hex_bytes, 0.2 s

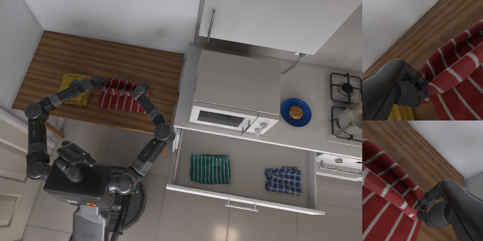R -187 1578 748, -2 100 -5, 7 5 100, 0, tips 12 38 124, 23 48 125, 5 55 126, -10 43 56, -22 42 51. L -442 1578 785, 0 100 -5, -25 -5 -97, 0, tips 15 -40 124, 21 -53 126, 3 -52 126, -13 -47 122, -28 -49 109. Base. Camera 2441, 5 94 34, 100 -5 0

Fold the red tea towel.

7D685571B6E88207FBFFF80080080080080080080080080080080080080080080081A77D71491081D7F8FFF800800800800800800800800800800800800800800800800800800
